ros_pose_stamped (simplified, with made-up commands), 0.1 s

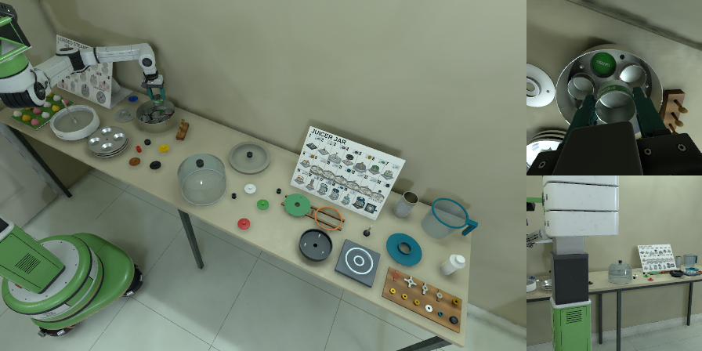R 850 -92 953, 0 0 -100, 46 -89 0, 53. Base. Camera -107 -1141 1977, 57 24 -79, 44 -90 4
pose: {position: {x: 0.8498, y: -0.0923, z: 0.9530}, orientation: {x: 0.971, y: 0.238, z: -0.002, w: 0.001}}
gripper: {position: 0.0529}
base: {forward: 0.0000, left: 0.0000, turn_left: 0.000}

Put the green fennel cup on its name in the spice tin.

pose: {position: {x: 0.8650, y: -0.0667, z: 0.9444}, orientation: {x: 0.971, y: 0.241, z: 0.000, w: -0.001}}
gripper: {position: 0.0404}
base: {forward: 0.0000, left: 0.0002, turn_left: 0.000}
